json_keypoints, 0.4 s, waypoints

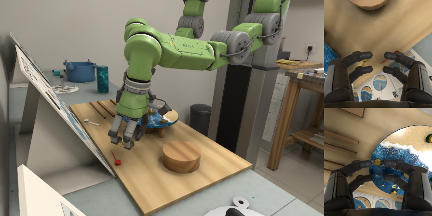R 499 10 66, -1 0 -100, -33 94 1, 23, tips 18 -20 130, 18 19 131, -18 19 131, -18 -19 130. L 621 190 47, 9 -13 -99, 80 60 0, 22, tips 18 19 131, 18 -19 130, -18 -19 130, -18 19 130. Base. Camera 851 661 340, -54 -76 -35, -83 56 6
{"right": {"points": [500.3, 10.0, 186.4, 505.9, -9.9, 66.3, 491.7, 30.7, 66.6], "thumb": [18.4, -19.7, 130.1], "index": [18.4, 19.3, 130.7], "middle": [-18.4, 19.1, 130.7], "ring": [-18.4, -19.0, 130.1]}, "left": {"points": [609.9, 205.0, 165.5, 638.0, 202.7, 47.0, 604.2, 177.0, 47.1], "thumb": [18.4, 19.3, 130.7], "index": [18.4, -19.1, 130.5], "middle": [-18.4, -19.3, 130.2], "ring": [-18.4, 18.9, 130.3]}, "base": [0.0, 0.0, 0.000]}

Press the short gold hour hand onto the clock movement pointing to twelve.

{"right": {"points": [500.4, 9.1, 186.6, 506.1, -10.8, 66.5, 491.8, 30.0, 66.8], "thumb": [18.4, -20.0, 130.1], "index": [18.4, 19.2, 130.8], "middle": [-18.4, 18.4, 130.5], "ring": [-18.4, -18.5, 129.9]}, "left": {"points": [616.9, 160.9, 165.8, 631.4, 178.1, 46.0, 615.5, 138.8, 46.0], "thumb": [18.4, 19.3, 130.0], "index": [18.4, -19.2, 130.0], "middle": [-18.4, -19.6, 130.3], "ring": [-18.4, 19.1, 130.4]}, "base": [-0.1, 0.0, 0.000]}
